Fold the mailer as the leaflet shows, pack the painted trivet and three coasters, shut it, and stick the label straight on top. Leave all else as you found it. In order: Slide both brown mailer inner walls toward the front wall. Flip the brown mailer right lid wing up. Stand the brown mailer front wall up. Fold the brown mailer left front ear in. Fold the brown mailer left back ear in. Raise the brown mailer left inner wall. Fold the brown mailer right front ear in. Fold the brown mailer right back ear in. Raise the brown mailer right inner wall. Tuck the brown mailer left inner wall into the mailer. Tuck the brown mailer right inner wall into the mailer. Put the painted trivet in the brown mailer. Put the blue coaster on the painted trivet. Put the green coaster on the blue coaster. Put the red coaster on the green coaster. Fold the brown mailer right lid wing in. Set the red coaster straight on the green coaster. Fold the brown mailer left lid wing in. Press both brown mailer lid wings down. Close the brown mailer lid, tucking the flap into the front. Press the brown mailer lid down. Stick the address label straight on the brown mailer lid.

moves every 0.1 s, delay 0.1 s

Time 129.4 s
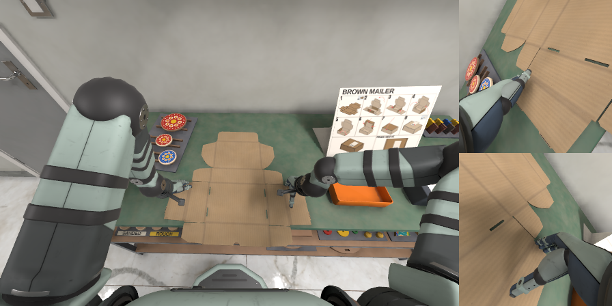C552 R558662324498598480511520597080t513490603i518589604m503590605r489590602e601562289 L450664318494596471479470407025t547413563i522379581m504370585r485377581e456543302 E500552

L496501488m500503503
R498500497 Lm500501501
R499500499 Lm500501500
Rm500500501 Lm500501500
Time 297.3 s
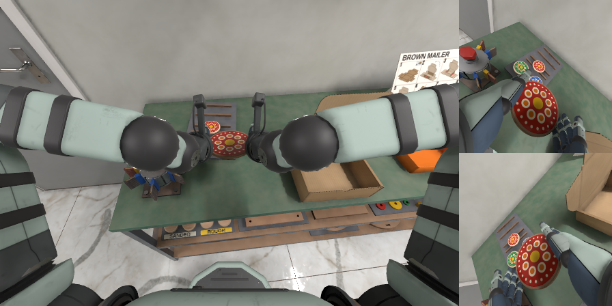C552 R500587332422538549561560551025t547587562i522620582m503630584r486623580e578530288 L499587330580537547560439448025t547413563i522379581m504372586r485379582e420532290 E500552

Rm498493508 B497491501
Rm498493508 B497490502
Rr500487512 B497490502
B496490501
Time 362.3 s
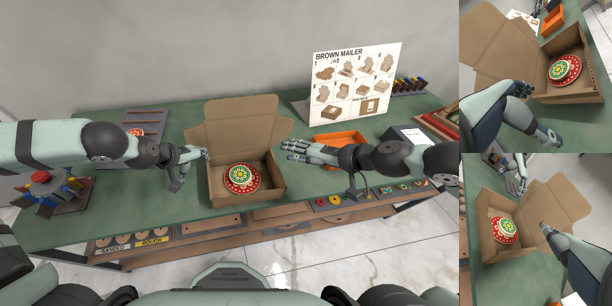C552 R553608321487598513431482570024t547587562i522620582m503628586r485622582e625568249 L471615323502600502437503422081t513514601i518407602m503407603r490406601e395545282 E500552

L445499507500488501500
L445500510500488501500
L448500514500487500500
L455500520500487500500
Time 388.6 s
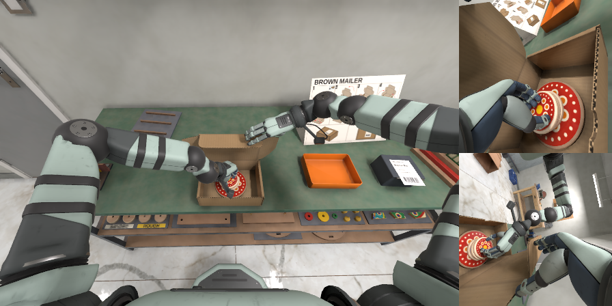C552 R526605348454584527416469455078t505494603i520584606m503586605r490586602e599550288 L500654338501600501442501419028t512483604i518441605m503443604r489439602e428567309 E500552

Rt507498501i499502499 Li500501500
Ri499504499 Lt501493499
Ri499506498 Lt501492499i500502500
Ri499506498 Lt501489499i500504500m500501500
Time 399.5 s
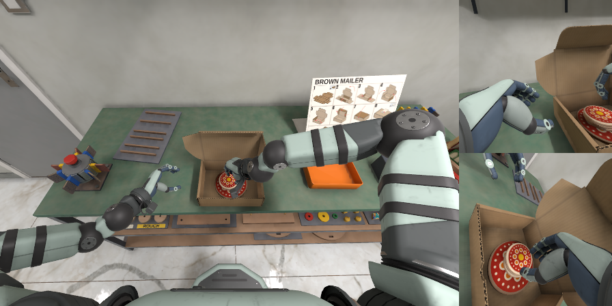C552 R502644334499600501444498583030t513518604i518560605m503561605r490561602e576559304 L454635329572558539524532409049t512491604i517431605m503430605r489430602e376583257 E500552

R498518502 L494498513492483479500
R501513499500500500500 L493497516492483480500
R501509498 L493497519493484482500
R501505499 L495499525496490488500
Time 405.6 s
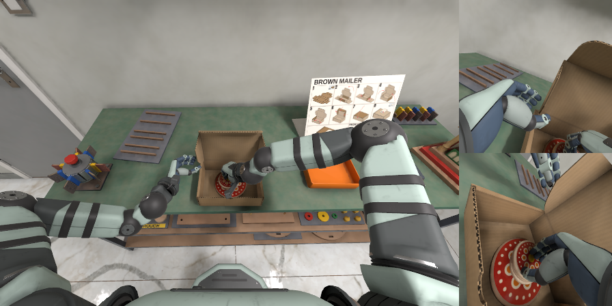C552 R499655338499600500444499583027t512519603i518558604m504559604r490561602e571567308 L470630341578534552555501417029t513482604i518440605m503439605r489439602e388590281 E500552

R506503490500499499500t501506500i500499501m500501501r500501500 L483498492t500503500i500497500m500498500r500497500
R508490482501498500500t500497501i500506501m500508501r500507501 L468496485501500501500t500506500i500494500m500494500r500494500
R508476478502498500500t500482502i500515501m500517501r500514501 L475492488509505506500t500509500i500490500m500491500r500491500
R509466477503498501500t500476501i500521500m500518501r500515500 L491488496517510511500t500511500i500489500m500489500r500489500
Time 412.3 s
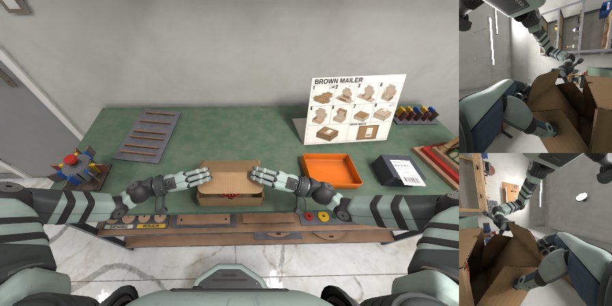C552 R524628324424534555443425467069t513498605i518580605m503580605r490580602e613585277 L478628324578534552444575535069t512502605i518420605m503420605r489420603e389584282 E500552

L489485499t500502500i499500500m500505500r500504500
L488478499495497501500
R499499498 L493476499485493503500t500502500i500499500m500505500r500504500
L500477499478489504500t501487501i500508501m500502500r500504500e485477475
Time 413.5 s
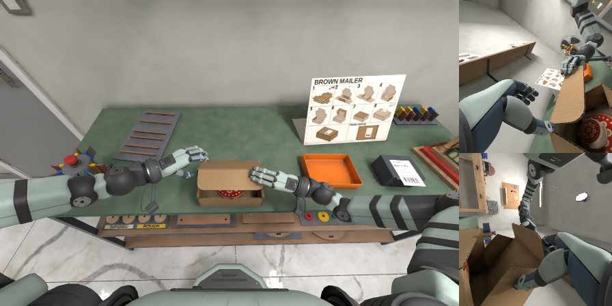C552 R524628324424534555443425467069t513498605i517581605m503580605r490580602e612585277 L477611324553578533434563458057t513497605i517426606m503427606r489427602e379562266 E500552

L520498500477488505500t500499500i500500499
Rt500502500i500497500m500499500r500497500 L528501501478488504500t500504500i500498500m500498501
Rt500507501i500495500m500498500r500495500 L534505501478489504500
Rr500495500 L533507501478489504500
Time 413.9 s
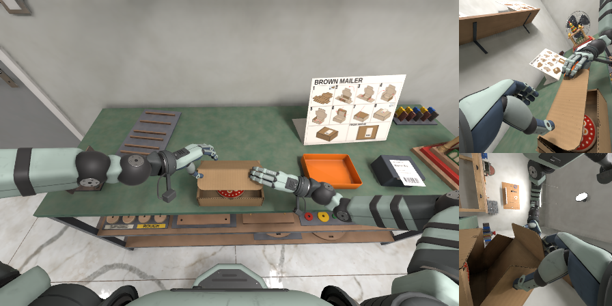C552 R524628324424534555443425467069t513498605i518580606m503580605r490580602e613585277 L485611323543589512440538429054t512494605i517427605m503427605r489427603e391546277 E500552

Rm500498500r500496500 L527509502478489504500
R499500499500500499500t500504500m500498500 L516511501483491503500
Ri500495501 L506513499
R504493500t500500499i500496501r500499500 L500514498498499500500
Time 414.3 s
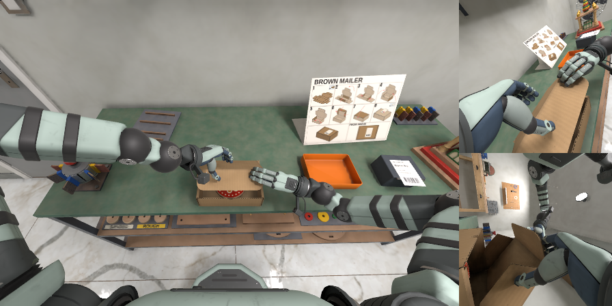C552 R523628324424534555443425467063t513503606i518580605m503578605r490574602e612585277 L496615323537592490450511414055t512494605i517427605m503427606r489427603e410534287 E500552

R513481502t500499500r500499500 L498514499
R518476505496502498500i500499500m500502500r500503500 L499510499
R515480507487507494500t500495499i500504499m500503500r500507500 L500505498
R510485507481511491500t500496499e516479473
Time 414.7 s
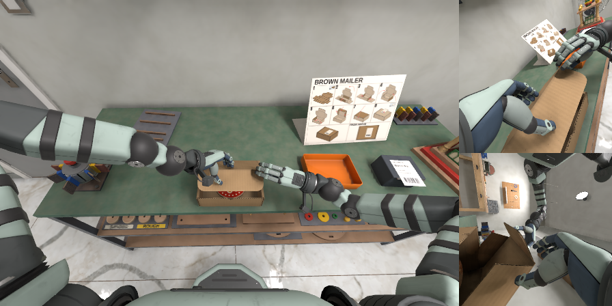C552 R528622325425537555441425470061t513503605i518576606m503577605r490574602e616580272 L497621323537592489451509413055t514495605i517427605m503427606r489427603e412537290 E500552

R506487508480512489500r500504500e513483474 Lt499499500
R504488509480512489500i500501500e508484479
R502489511479513489500 Lt499499500
R500492512479513489500 L499500500
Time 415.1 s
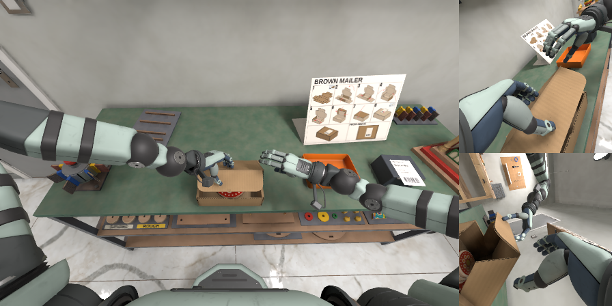C552 R532617330441562552428430503068t513499604i518580605m503580605r490580602e621571262 L497621323537592489451509413055t513495605i517427605m503427606r489427603e412537290 E500552

R498493513479513489500
R496494515479512489500 Lt499498500
R495494517479513489500 Lt498498499
R494496518480513489500
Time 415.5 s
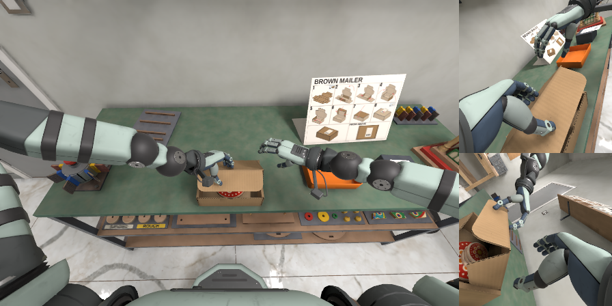C552 R533615335461584538423448537068t513499604i518580605m503580605r490580602e619562264 L497621323537592489451509413055t513495605i517427605m503427606r489427603e412537290 E500552

R492497519480513489500
R490500523484506490500 Lt498498500
R488505526491493493500
R486515530495484495500
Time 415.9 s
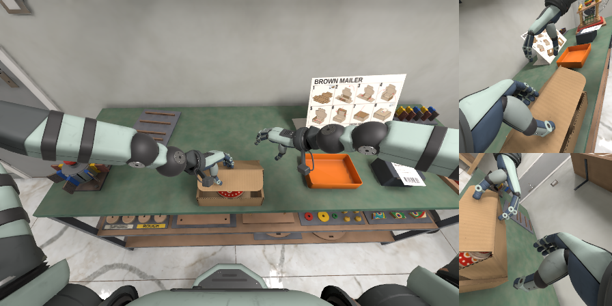C552 R531614344480596518424473560068t513499604i518580605m503580605r490580602e607548276 L497621323537592489451509413055t513494604i517427605m503427606r489427603e412537290 E500552

R484523533497481496500
R483529533498481496500
R483533530498480495500
R484536522496482498500
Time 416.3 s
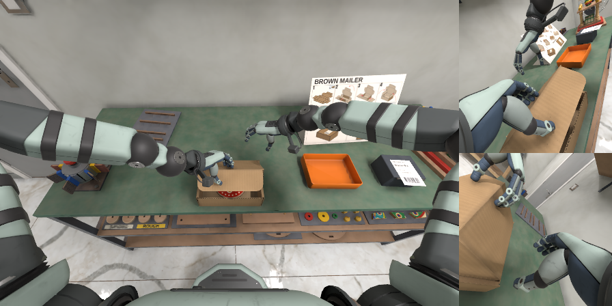C552 R524623357484598507410482540068t513499604i518580605m503580605r490580602e592550292 L497621323537592489451509413055t513494604i517427605m503427606r489427603e412537290 E500552

R483539513493484503500
R482541505491485506500
R481541499490486506500
R482536494492489505500 Lt498499501
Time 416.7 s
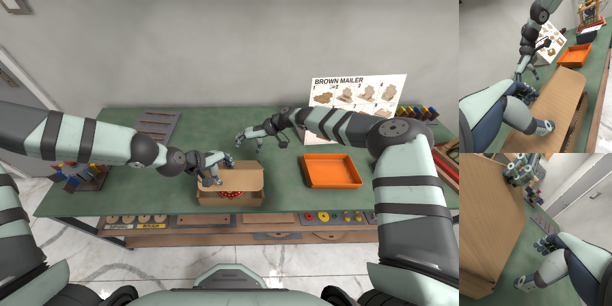C552 R517639363482598493403483516068t513499604i518580605m503580605r490580602e576566305 L497621323537592489451509413054t513494604i517427605m503427606r489427603e412537290 E500552

R485528491496495502500
R490520491
R493514492
R495510493
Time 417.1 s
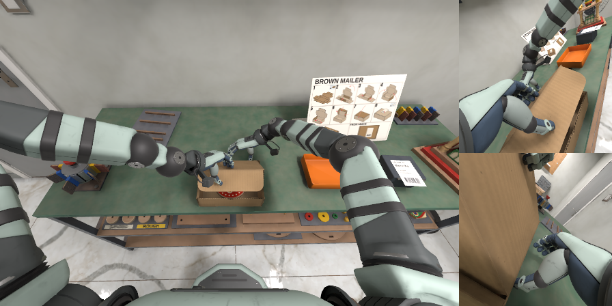C552 R510652360479596484402481508068t513499604i518580605m503580605r490580602e567579307 L497621323537592489451509413054t513494605i517427605m503427606r489427603e413537289 E500552

hold
Lt499500499
hold
hold
hold
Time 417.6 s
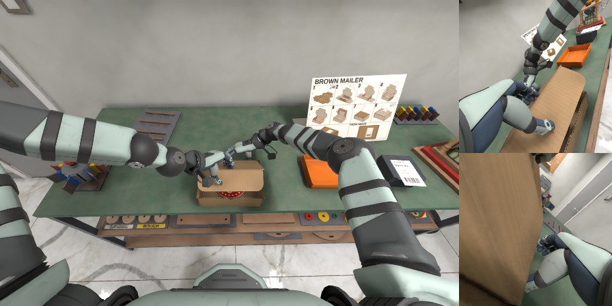C552 R509655359480597484402481508068t512499604i518580605m503580605r490580602e566581307 L497621323537592489451509413054t512494604i517427605m503427606r489427603e412537290 E500552

Lt499500500
R501499498
hold
R500499498
Lt499500500
hold
L500500499502500500500t499501500
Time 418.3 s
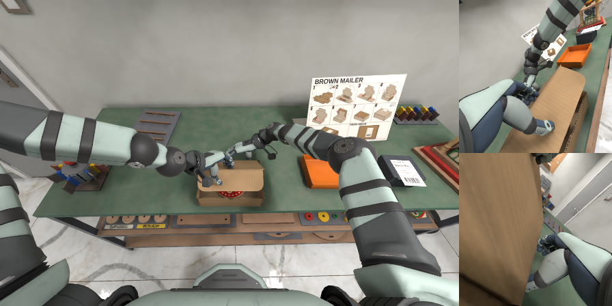C552 R509655359479597484402481508068t512499604i518580605m503580605r490580602e567580307 L497621323537592489451509413054t512494604i517427605m503427606r489427603e412537290 E500552

Rt501499501 L500503498508501497500
L500507497514501495500t499500500
R500499499 L499510497517501494500
L499513498517502493500
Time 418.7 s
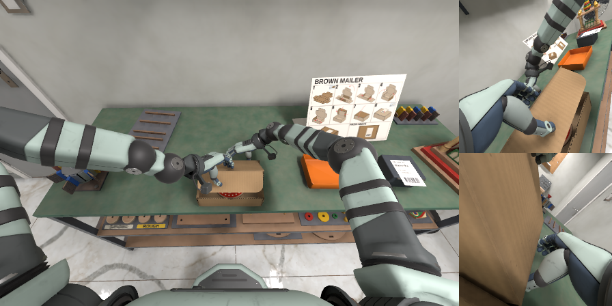C552 R509655359479597484402481508068t512499605i518580605m503580605r490580602e567580307 L497622323541591498451520415056t512496604i517427605m503427606r489427603e410541291 E500552

L499519502515502494500
Rt502500499 L499522506512501495500t499497500e484553506
L499520509t499496500e493536505
L500515510500499500500
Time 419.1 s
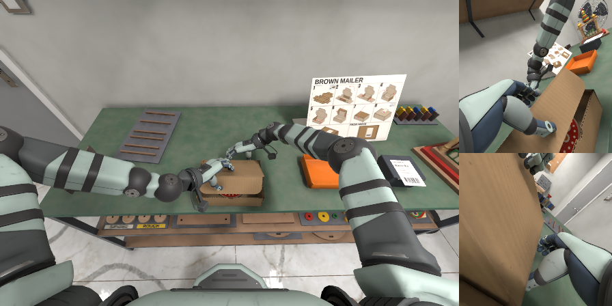C552 R509655359480597484402481508069t511498605i518580605m503580605r490580602e567580307 L497629324548586515452541423057t513497604i517427605m503427606r489427603e402560294 E500552

Rt503501500 L501510509497499502500t498495500
L501508507497499502500t497494500
L501510502501500499500t496493500
Rt504502501 L500513497506501497500
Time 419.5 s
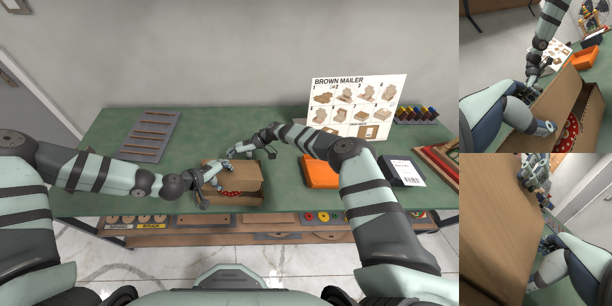C552 R509655359479597484402481508070t511498604i517580605m503580605r490580602e567580307 L497634327547587513452538421057t515497604i517427605m503427606r489427603e404562295 E500552

L499513494508501497500t496493500m500500499
L499510494507501497500t496493500
Ri501500500 L500508494506501498500t496493500
Rt504502500 L500506494505501498500m500502500
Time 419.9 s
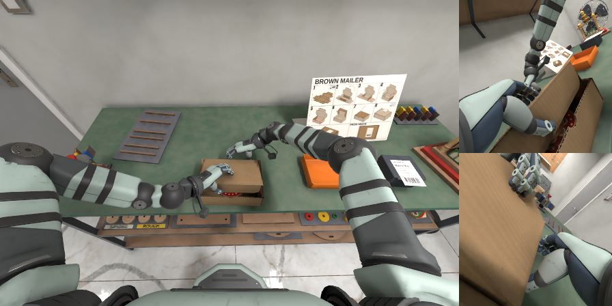C552 R509655359480597484402481508069t512498604i517580605m503580605r490580602e567580307 L497638325551584520453546425056t513495604i517426605m503425605r489427603e402572295 E500552

Rt504502500
Li501502500m500503500
Ri501500500 L500500499m500504500r500500499
Rt503502501 Li501503500
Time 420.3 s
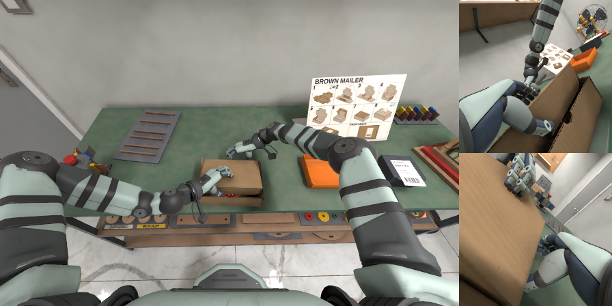C552 R509655359480597484402481508069t513498604i518580605m503580605r490580602e567580307 L497639324553582523453550427056t512494604i518426605m503425605r489426602e401576295 E500552

hold
L501500498494500503500i500503500m501505500
L502499497488498505500
L502499496487498506500r500500501
Rt502502500 L502500494488498506500t499495501m500506500
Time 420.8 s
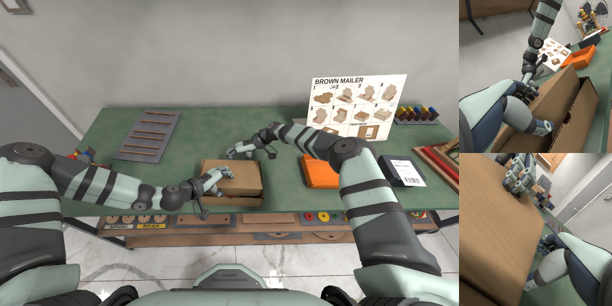C552 R509655359480597484402481508068t513499605i518580605m503580605r490580602e567580307 L497639323549586515453540422056t512494604i518428605m503425605r489426602e403571296 E500552

Rt502502500i499500500 L501500494490498506500m500507500
L501501494492499505500i499500500m500508500
L500502493494500503500i500499500m500509500r500502500
Rt501501500 L500501493495500502500
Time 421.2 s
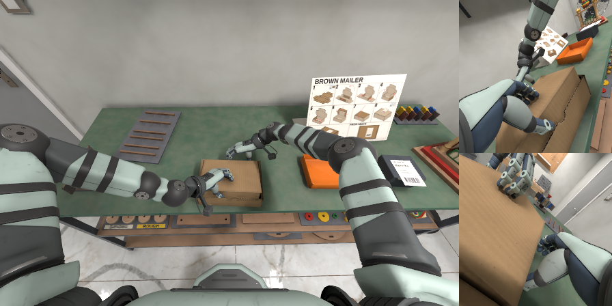C552 R509655359479597484402481508067t514500605i518580605m503580605r490580602e567580307 L497640321542591504452526416053t511493605i518429605m503425605r489426603e407561297 E500552

L500501493496500502500t500497499i500499500
L500501494496500502500t501502499i500499500m500505499
Rt499500500 L501502494495500501500t502504499
Rt499499500 L501502493495500501500t501505500m500503499
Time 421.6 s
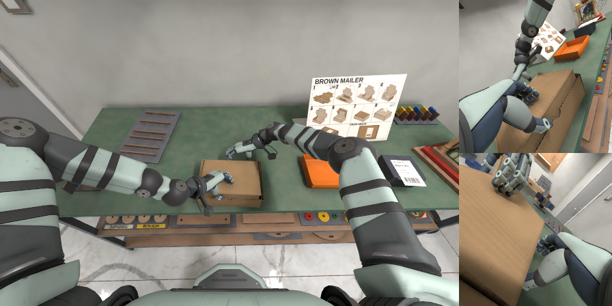C552 R509655359479597484402481508067t514500605i517580605m503580605r490580602e567580307 L497640319540592499452520415049t511490605i518428605m503430605r489427602e410558298 E500552

L500501494496500502500t501503500m500501500
Rt499499500 L500502494
Rt499499500 L500504495m500499500
L500505495499500500500m500498500
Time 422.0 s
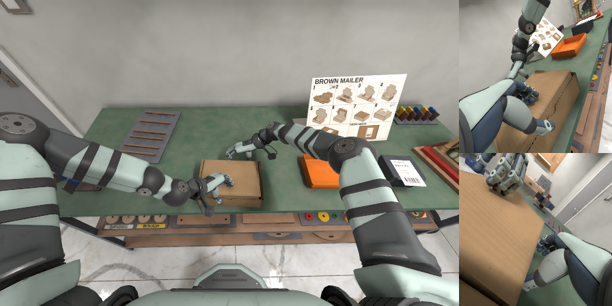C552 R509655359479597484402481508068t513499605i517580605m503580605r490580602e567580307 L497641316538592495452515414052t512494605i518427605m503431605r489426602e411555298 E500552

L500505495r501501500
L500505495m500497500
L500506496499500500500r501502500
L501505497r500503500
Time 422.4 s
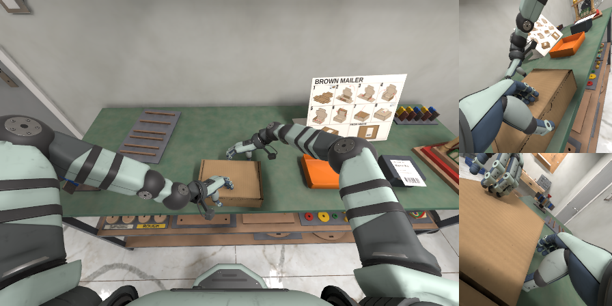C552 R509655359479597484402481508068t513498605i517580605m503580605r490580602e567580307 L497643315538592494452515414053t513494605i518427605m503429605r490425602e411557299 E500552

L501504497
hold
Lr499503500
Lr499504500
hold
L500501499
L499502499
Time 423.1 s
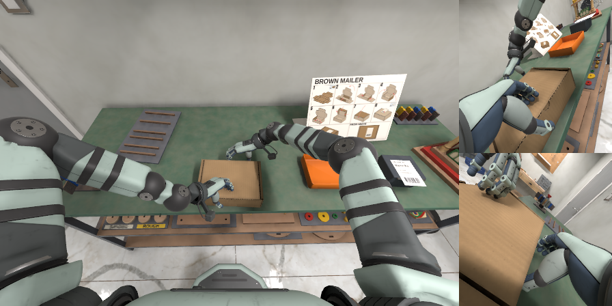C552 R509655359479597484402481508068t513498605i517580605m503580605r490580602e567580307 L497645314538592494452514414054t513494605i518427605m503428605r489426602e412559299 E500552

L499502499
L500502499
L500503499
L500503499499500501500
